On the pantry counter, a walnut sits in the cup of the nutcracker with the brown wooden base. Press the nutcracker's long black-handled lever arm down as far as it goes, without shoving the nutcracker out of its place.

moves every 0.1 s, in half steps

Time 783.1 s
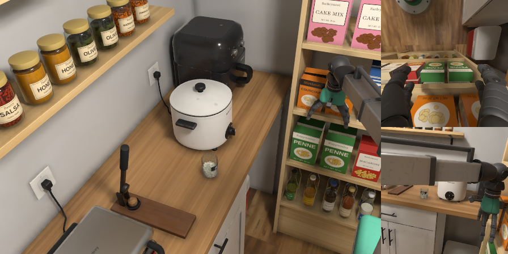C540 R625743538500600500411500545126t518426647i518574647m482574647r482426647e627682513

hold
R500494500
R500482500e500482500
R500466500e500468500
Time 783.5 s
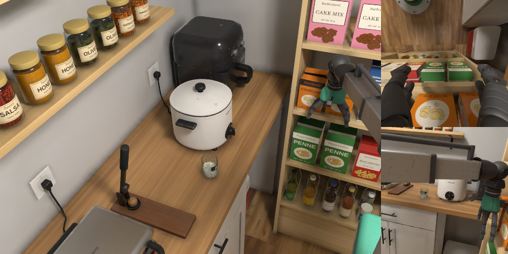C540 R625741538500600500411500545126t518426647i518574647m482574647r482426647e627680513

R500452500e500458500
R500444500e500456500
R500444500e500456500
R500442500e500456500
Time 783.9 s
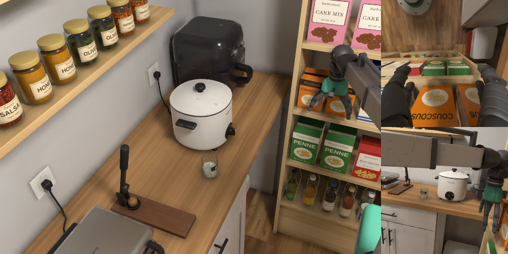C540 R625731538500600500411500545126t518426647i518574647m482574647r482426647e627670513

R500448500e500456500
R500458500e500458500
hold
hold
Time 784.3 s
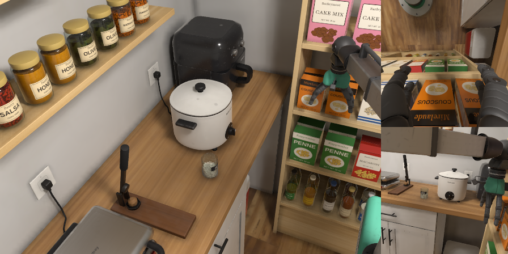C540 R625724538500600500411500545126t518426647i518574647m482574647r482426647e627662513

hold
hold
hold
R489500493508506501500t500508500i500492500m500492500r500508500
R478498482518514502500t500512500i500488500m500488500r500512500
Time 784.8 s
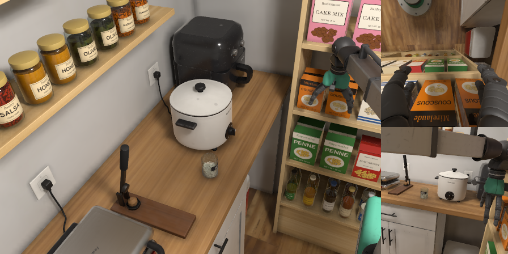C540 R624724538500600502412499547126t518428647i518572647m482572647r482428647e627663511

R463494468528524505500t500511500i500489500m500489500r500511500
R450490459535532510500t500508499i500490499m500490499r500510499
R437480447541538516500t500506500i500489500m500489500r500511500
R428470436546540523500t500505500i500489500m500489500r500511500
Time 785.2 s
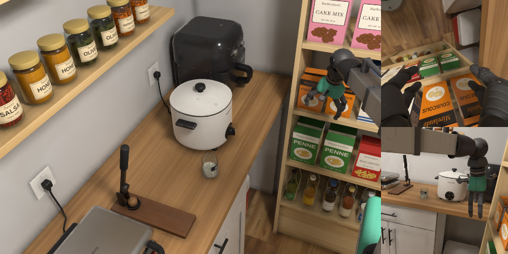C540 R614722530496596527425479563099t518442647i518556647m482556647r482444647e620662488

R423462432545540531500t500506500i500488500m500488500r500512500
R421458432541538536500t500507500i500489500m500489500r500511500
R420454438534534542500t500508500i500489500m500489500r500511500
R417452445530530545500t500508500i500495500m500495500r500505500
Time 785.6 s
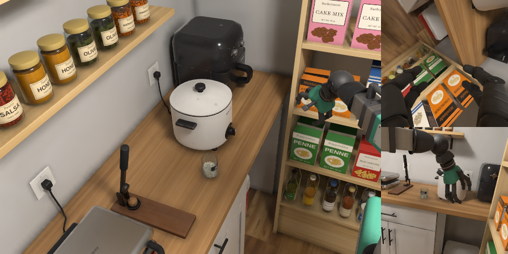C540 R596712516486581557455443569077t518450647i518543647m482543647r482457647e611662457

R407452462523526549500t500509500i500495500m500495500r500505500
R400454480517522548500t500509500i500496500m500496500r500504500
R397458489511518547500t500498500i500498500m500498500r500502500
R395460487507514547500t500508499i500483497m500483497r500517497
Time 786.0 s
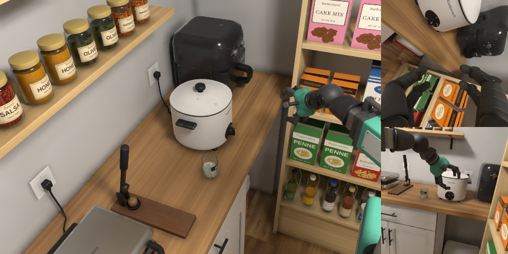C540 R574702510472564572492424564064t518459647i518538647m482538647r482462647e601663443

R396466477503512545500t500504500i500499500m500499500r500501500
R397470467498508544500t500512499i500487498m500487498r500513498
R398476459494506542500t500501500i500507501m500507501r500493501
R400482452490506539500
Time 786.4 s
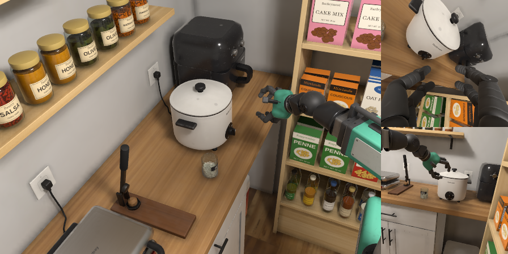C540 R550695504458553574522427564046t518467646i518529646m482529646r482471646e589663437

R403488444486504537500
R406492438482502534500
R410496433481500530500t500499500
R413500429479500528500
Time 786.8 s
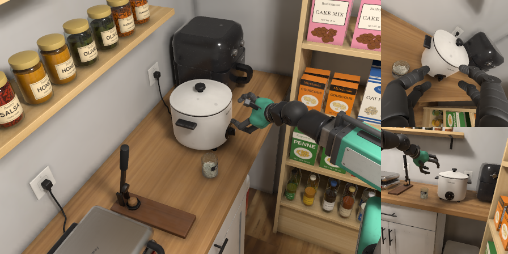C540 R529693490447550569540443571057t518464646i518537647m482537647r482463647e578663429

R415500425477500526500
R418500421477500526500
R420500417477498524500
R424500416478498522500
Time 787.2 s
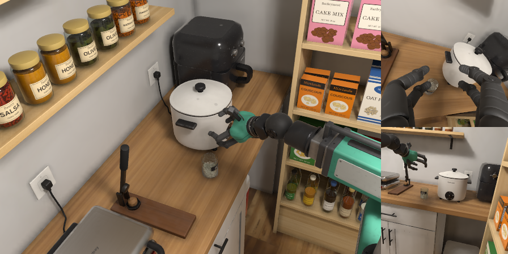C540 R511693473438549561550464579058t518463646i518537647m482537647r482463647e567663419

R428500414476498520500
R431500410476496520500
R435500409478496518500
R437500407478496516500
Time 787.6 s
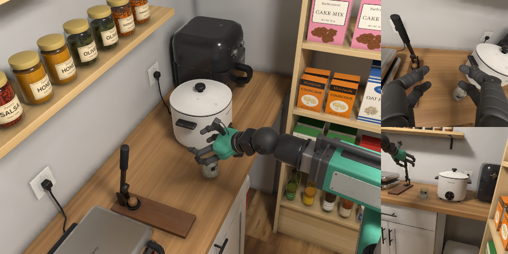C540 R495693453430549552552486584058t518463646i518537647m482537647r482463647e559663408

R437500405480494514500
R437500409483492510500
R431500429489490505500
R426500454496488502500
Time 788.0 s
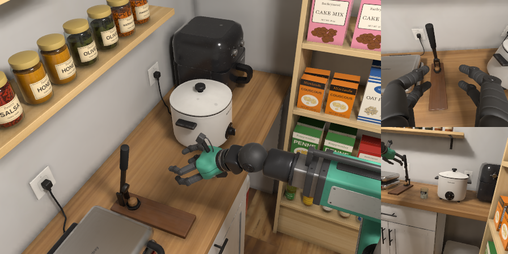C540 R480693434424550542549500587058t518463646i518537647m482537647r482463647e549663397

R434500475500490500500
R451500487500494500500
R471500493500496500500
R484500496
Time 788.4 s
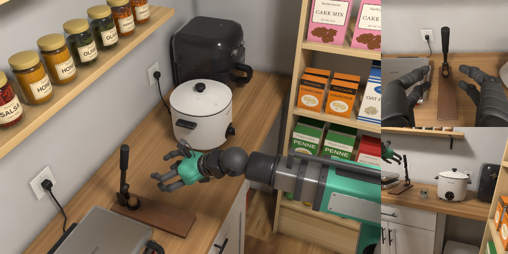C540 R469693430422550539544500590058t518463646i518537647m482537647r482463647e540663397

R492498499
hold
hold
hold
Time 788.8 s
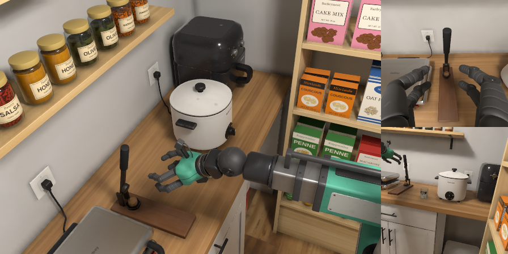C540 R468693430422549538544500590058t518463646i518537647m482537647r482463647e539663397

R483502512498498500500t500505500i500495500m500495500r500505500
R463504526498498498500
R442506538498498498500t500505500i500495500m500495500r500505500
R429504543498496498500t500503500i500495499m500495499r500505499
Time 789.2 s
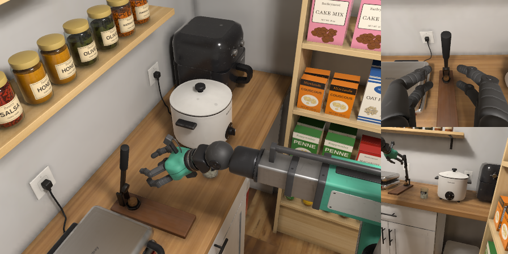C540 R459694436422551536542501591048t518468646i518532647m482532647r482468647e531663402

R423504544t500514497i500479495m500479495r500521495
R421502542500498498500t500506499i500492498m500492498r500508498
R420500538t500498501i500503501m500503501r500497501
R420500538t500500502i500502503m500502503r500498503
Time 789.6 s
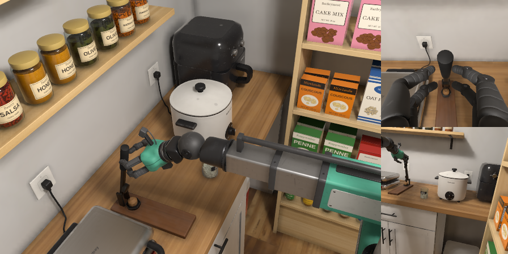C540 R441694445422552535541500591036t518473646i518525645m482525645r482475645e514663412

R428500535i500499502m500499502r500501502
R439500528t500505500
R456498520t500505500i500495500m500495500r500505500
R471498513t500504499i500494499m500494499r500506499
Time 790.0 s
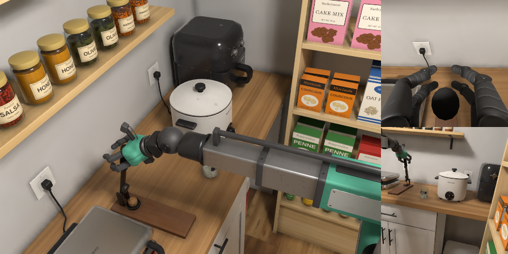C540 R429694451422552535541500591025t518479647i518520647m482520647r482480647e500663419

R487498507t500515495i500479492m500479492r500521492
Rt500505499i500494498m500494498r500506498
R500500498t500511496i500485494m500485494r500515494
Rt500499503i500503504m500503504r500497504
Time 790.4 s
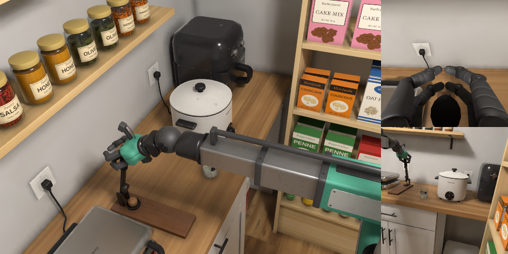C540 R428694451422552535541500591000t518490643i518506642m482507642r482493642e499663419

R500500500
Ri500507504m500506503r500494503
Rt500511495i500485493m500485493r500515493
Rt500501500i500500501m500500501r500500501
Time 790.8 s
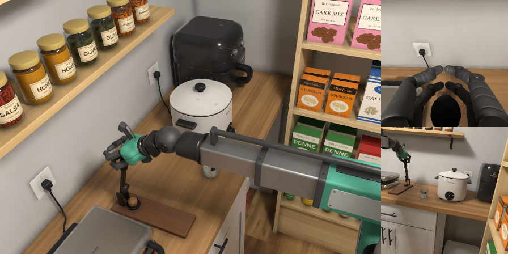C540 R428694451422552535541500591000t518492644i518505644m482506644r482494644e499663419

Rt500507497i500490496m500490496r500510496
R508500497t500499502i500503503m500502502r500498502
R519500492t500502502i500499502m500499502r500501502
R532500485m500499502r500501502
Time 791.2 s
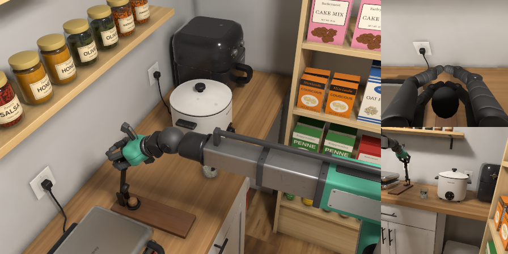C540 R431694450422552535541500591000t518492647i518507647m482508647r482492647e501663418

R542502480t500504500i500497500m500496500r500504500
R555504473498500498500t500513494i500482491m500482491r500517491
R565506470t500525485i500466477m500465476r500534477
R568506469498500496500t500520489i500472483m500472483r500527484
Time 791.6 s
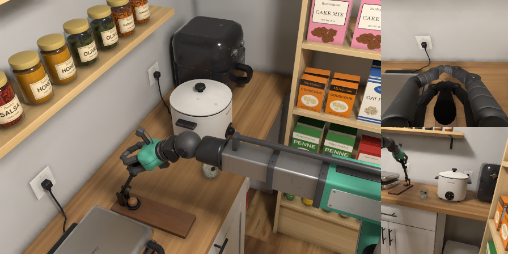C540 R443695445422553535541500591000t518495646i518504646m482506646r482496645e512663413

R568508469499500494500t500512494i500483491m500482491r500516492
R567508471497500494500t500504498i500493497m500493497r500506498
R565510472496500496500t500501498i500497498m500496498r500502498
R553510475498500496500t500501498m500496498r500502498
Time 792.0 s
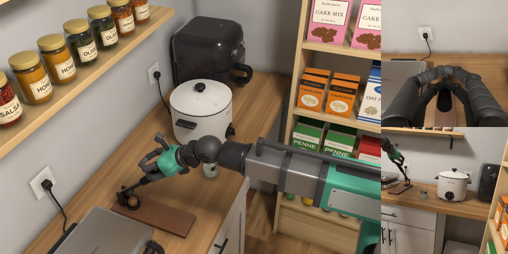C540 R457697438424556534541501591000t518493646i518505646m482507647r482494646e525662407

R538508482498500496500m500496498
R521506490
Ri500497499
hold
hold
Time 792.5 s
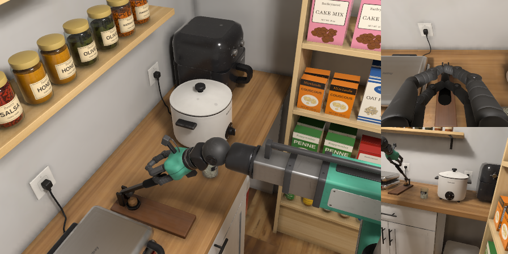C540 R461698436425558533541500591000t518492646i518505646m482507646r482493646e529662405

hold
R500508500e500508500
R500522500e500522498
R500536500e500536500
R498548500e496542500
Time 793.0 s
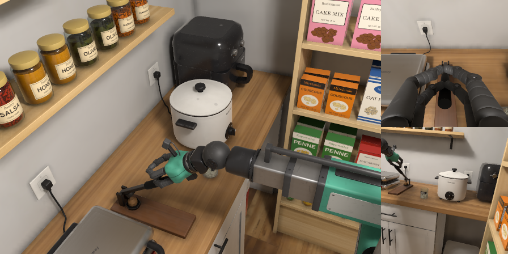C540 R461702436425557533541500591000t518492646i518505646m482506646r482493646e530667405

R500558500e494544501
R500556500e496544502
R500552500e498544500
R500550500e498544500
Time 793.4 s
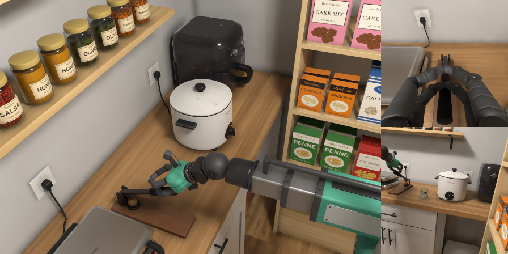C540 R461713436426559533541500591000t518492646i518505646m482507646r482494646e529677405

R498550500e498544500
R498550502e498544500
R498550500e498544500
R500546500e500544498
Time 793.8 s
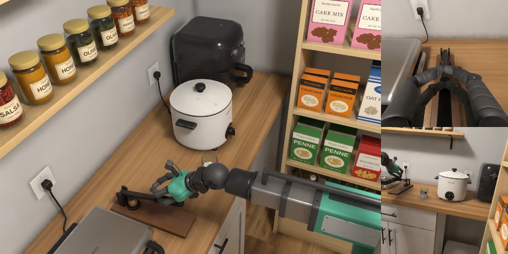C540 R461723436426559533541500591000t518492646i518505646m482507646r482494646e529687405

R500536500e504544498
R498522500e502528498
hold
hold
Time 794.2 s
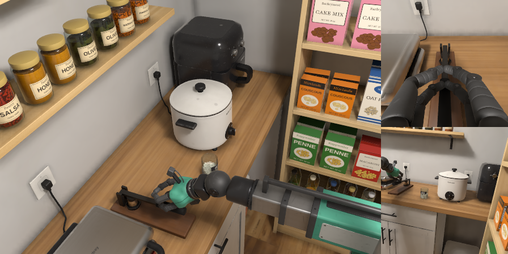C540 R461728436425557534541500591000t518492646i518505646m482507646r482494646e530693405

R507500495500502500500
R521502490500502498500
R536502484r500504499
R544504480498500498500
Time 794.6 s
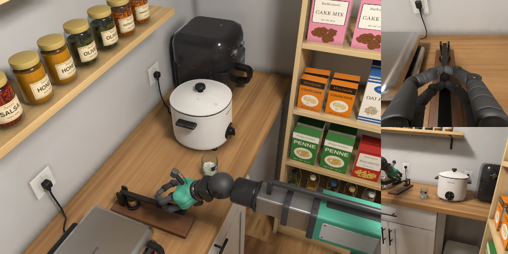C540 R465728434426558534542500591000t518492646i518505646m482507646r482494646e533693403

R544506480
R536508484498500496500
R523508490498500496500
R513506495
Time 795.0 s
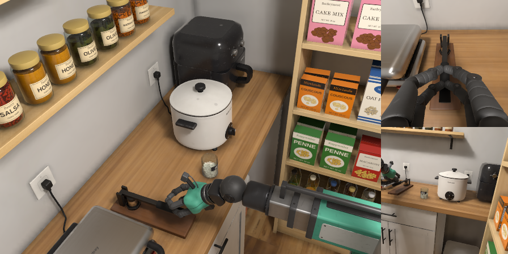C540 R473730431427560534542500591000t518492646i518505646m482507646r482494646e540693400

R506506499498500498500
R502506500498500498500
R500506500498500498500
R500504500500500498500
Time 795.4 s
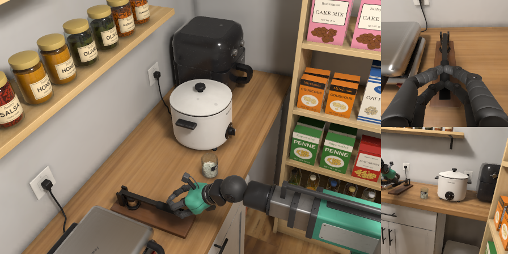C540 R473731430428562533542500591000t518492646i518505646m482507646r482493646e540693400

Rm500495498
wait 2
R500502502r500505498
R500504502498500498500
hold
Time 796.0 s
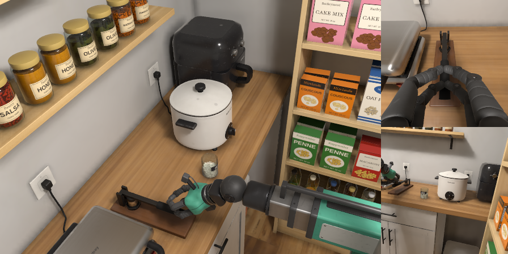C540 R473731431429562533542500591000t518492646i518505646m482507646r482493646e540693400

R498504500
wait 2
R500506502498500498500
R500508502498500496500
hold
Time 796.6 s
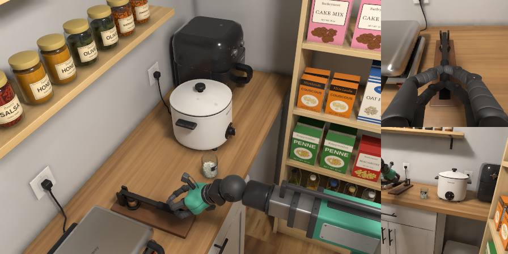C540 R473731431429563532542500591000t518492646i518505646m482507646r482493646e539693400

R498510500498500496500
hold
Rr500506499
Rm500494499
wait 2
R502494500502500504500
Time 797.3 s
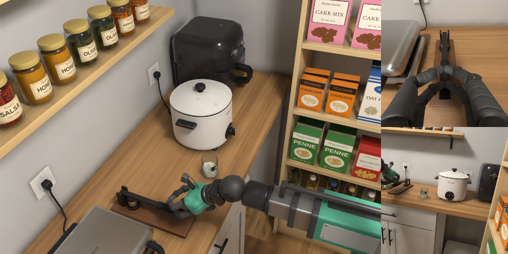C540 R473731430429562533542500591000t518492646i518505646m482507646r482493646e539693400

R502478500507500515500
R504456498512500523500r500506498
R506440497515500530500
R506438497513500531500
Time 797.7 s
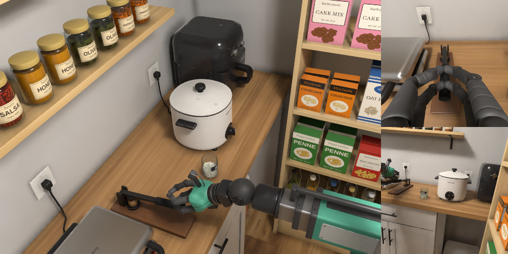C540 R474721430419546537542500591000t518492646i518505646m482506647r482494646e545693397

R506442499511500527500
R504456498510500521500
R502470498507500513500r500505498
R500484500503500506500
